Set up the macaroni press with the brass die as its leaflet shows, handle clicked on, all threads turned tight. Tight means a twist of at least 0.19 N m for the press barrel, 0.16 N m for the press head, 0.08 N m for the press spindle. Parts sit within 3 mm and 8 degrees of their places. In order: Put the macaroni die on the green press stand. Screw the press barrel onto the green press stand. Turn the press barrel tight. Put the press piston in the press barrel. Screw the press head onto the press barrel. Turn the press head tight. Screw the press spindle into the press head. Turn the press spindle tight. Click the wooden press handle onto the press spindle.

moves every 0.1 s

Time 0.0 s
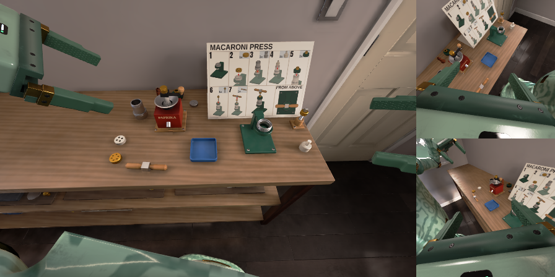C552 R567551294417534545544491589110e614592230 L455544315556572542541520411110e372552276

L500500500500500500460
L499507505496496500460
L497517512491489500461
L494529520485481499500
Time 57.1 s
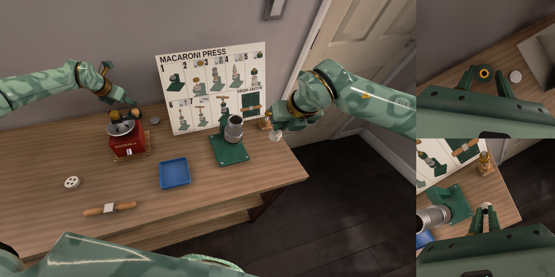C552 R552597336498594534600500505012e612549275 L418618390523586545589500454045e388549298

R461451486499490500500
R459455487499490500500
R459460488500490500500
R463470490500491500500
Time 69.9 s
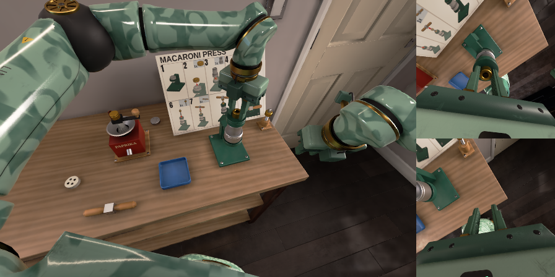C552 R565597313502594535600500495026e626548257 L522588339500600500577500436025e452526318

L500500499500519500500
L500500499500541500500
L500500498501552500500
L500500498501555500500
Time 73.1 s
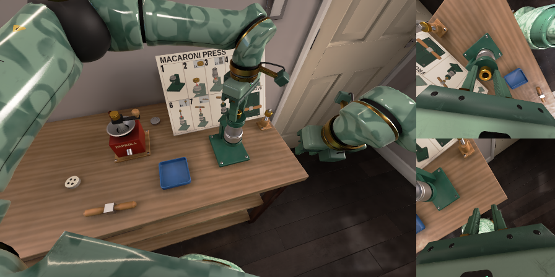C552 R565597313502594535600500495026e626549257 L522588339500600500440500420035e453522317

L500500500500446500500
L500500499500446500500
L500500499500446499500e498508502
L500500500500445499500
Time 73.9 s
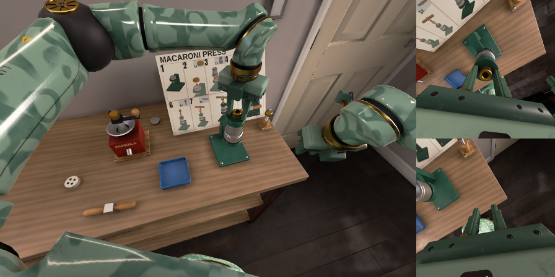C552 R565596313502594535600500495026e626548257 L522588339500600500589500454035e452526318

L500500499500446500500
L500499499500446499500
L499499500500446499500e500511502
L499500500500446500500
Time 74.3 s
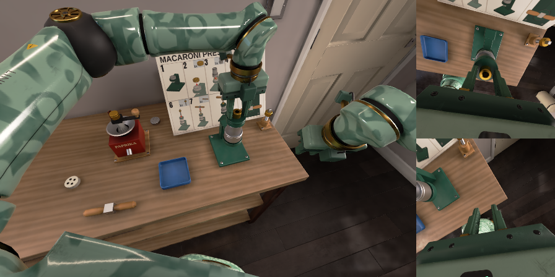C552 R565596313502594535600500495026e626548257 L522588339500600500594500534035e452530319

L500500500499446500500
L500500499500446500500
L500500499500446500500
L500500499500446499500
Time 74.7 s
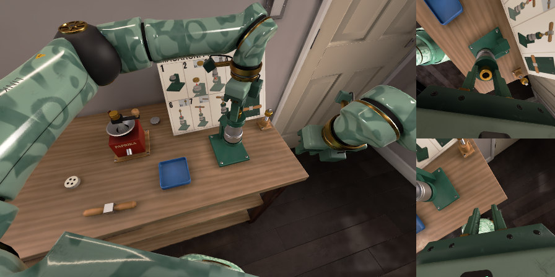C552 R565596313502594535600500495026e626548257 L522588339500600500540500592035e452534319

L500500499500447499500
L499499500500464500500
L500499499499486500500
L500500499
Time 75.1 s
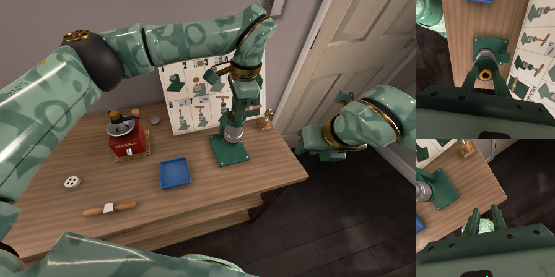C552 R565596313502594535600500495026e626548257 L522588339500600500488500599035e452536319

hold
hold
hold
L500499500500500500475
hold
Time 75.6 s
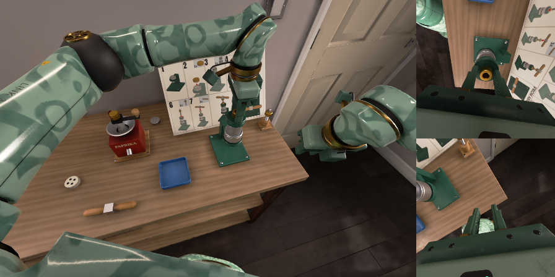C552 R565596313502594535600500495026e626548257 L522588339500600500488500599035e452536319

hold
hold
L500499499501509500500
L500500499501530500500
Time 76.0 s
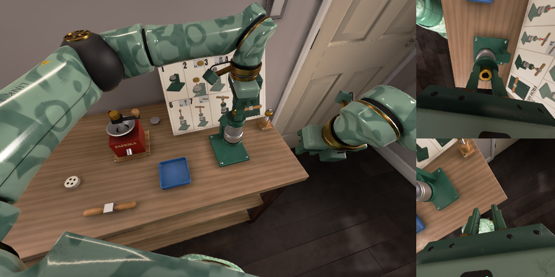C552 R565596313502594535600500495026e626548257 L522588339500600500493500600025e452536319

L500500499500547500500
L500500499501553501500
L500500499501554501500
L500500500501554501500
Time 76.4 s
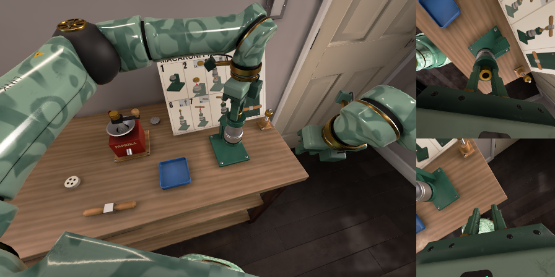C552 R565596313502594535600500495026e626548257 L522588339500600500555500583025e452532319

L500500500501554500500
L500500500501554500500
L500500500501554500500
L500499500501554500500
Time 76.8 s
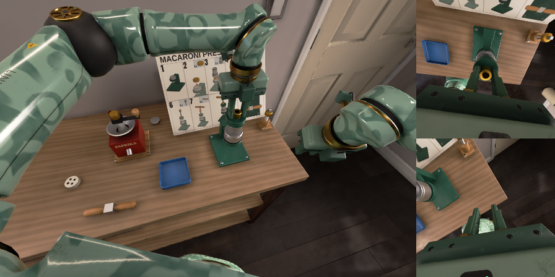C552 R565596313502594535600500495026e626548257 L522588339500600500600500507025e452528319

L500499500501554500500
L500499500501554500500
L501499500501554500500
L501499500501555500500e500496499
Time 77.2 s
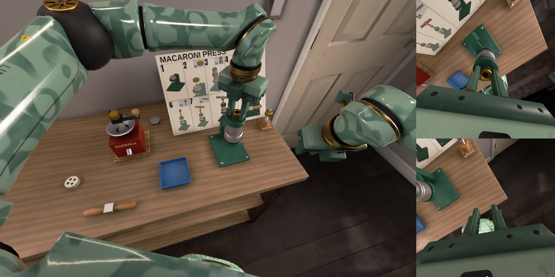C552 R565596313502594535600500495026e626548257 L522588339500600500573500432025e452525318

L501499500501554500500
L501499500501554500500
L501499500501554500500
L501499500501554500500
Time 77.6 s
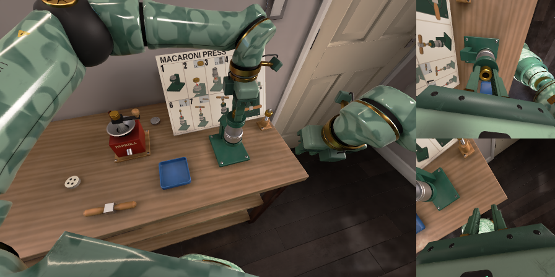C552 R565597313502594535600500495026e626548257 L522589339500600499500499400025e453524318

L501499500501555500500
L501499500501554500500
L501499500501554500500
L501499500501554500500
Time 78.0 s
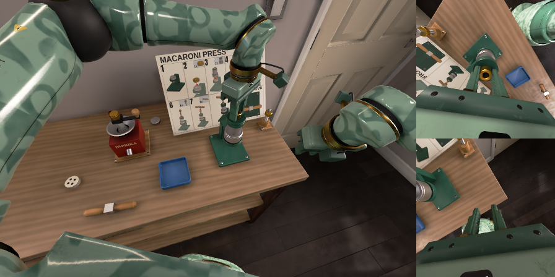C552 R565597313502594535600500495026e626548257 L522589339500600499427499431025e453521317

L501499500501554500500
L501499500501554500500
L501499500501555500500
L501499500501555500500
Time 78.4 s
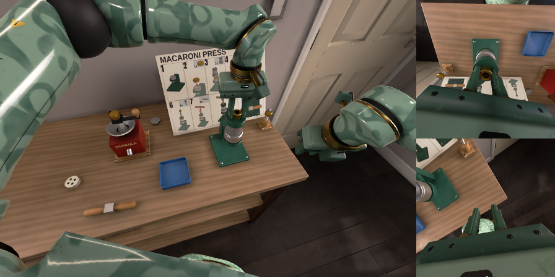C552 R565597313502594535600500495026e626548257 L522589339500600499400500496025e454520317

L501499500501546500500
L501499500501525500500
hold
hold
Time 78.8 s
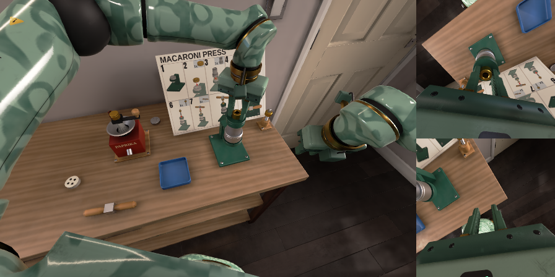C552 R565597313502594535600500495026e626548257 L522589339499600499412500547025e454519317

L501499500501500499510
hold
L500499499500498500500
L499500499500480500500
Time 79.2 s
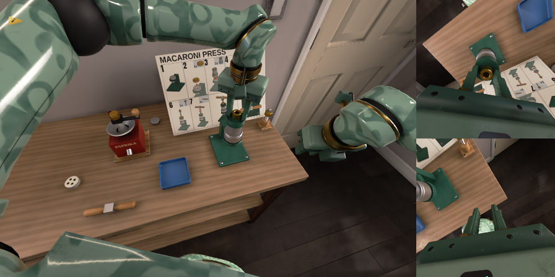C552 R565597313502594535600500495026e626548257 L522589339500600500412500547035e454519317

L499500499500458500500
L499500499500447500500
L499499499500444499500e496506502
L500499499500444499500
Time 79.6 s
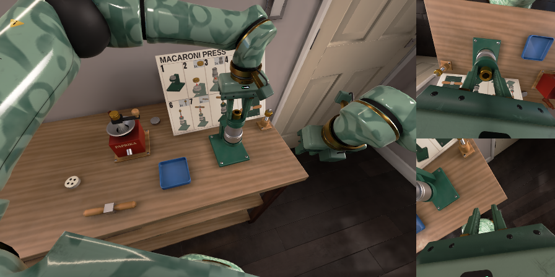C552 R565597313502594535600500495026e626549257 L522589339500600500403500477035e453521317

L500500499499444499500
L500500500499444500500
L500499500500444500500
L500499499500444500500
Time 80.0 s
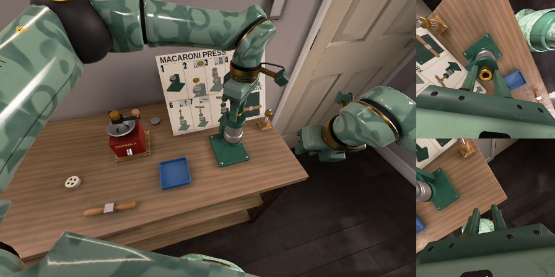C552 R565597313502594534600500495026e626549257 L522589339500600499444500417035e453522318

L499500499500444499500
L499500500500444499500
L500500500500444500500
L500499500500444500500
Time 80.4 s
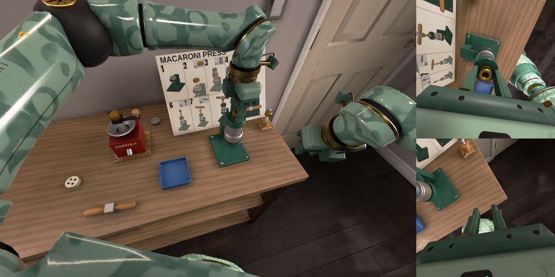C552 R565597313502594535600500495026e626549257 L522589339500600500535500406035e453524318

L500499499500444500500e498508501
L499500499500444500500
L500500500500444499500
L500500500500444499500
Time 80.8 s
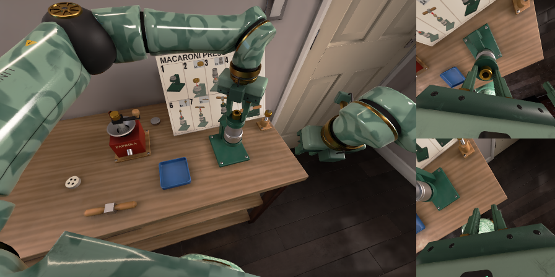C552 R565597313502594535600500495026e626549257 L522589339500600500593500464035e452528319

L500499499500444500500
L499500499500444500500
L500500499500444500500
L500500500499444499500
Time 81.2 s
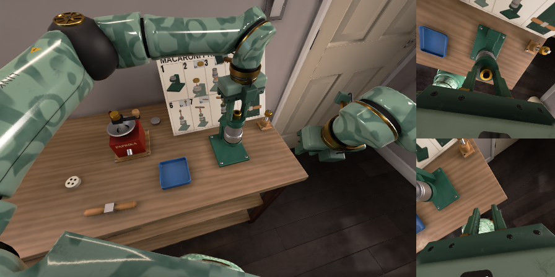C552 R565597313502594535600500495026e626549257 L521589339500600500593500536035e452531319

L500499500499444499500
L499500500500444500500e500512501
L499500499500446500500
L500500499500463500500
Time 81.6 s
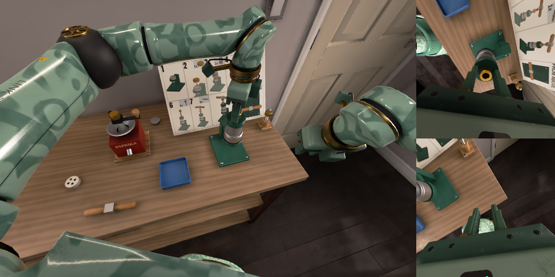C552 R565597313502594535600500495026e626549257 L522589339500600500526500597035e452535319

L500499499500485500500
hold
hold
L500500500500501500475
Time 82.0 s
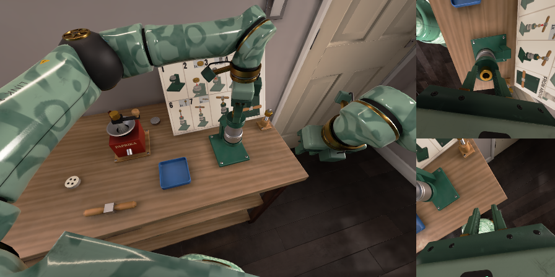C552 R565597313502594535600500495026e626549257 L522589339500600500512500599035e452536319

hold
hold
hold
L500499499500502500500
